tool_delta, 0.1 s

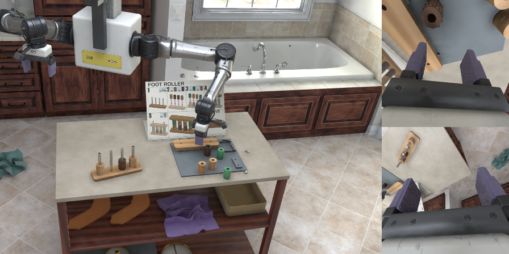R -525 772 1525, 0 100 0, -98 0 21, 94. L 149 1167 1709, -1 100 0, -29 0 -96, 58. Base. Camera 1281, 5 54 84, 100 -9 0

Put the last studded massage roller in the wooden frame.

R500500500 L528476504500500500500 B500500500
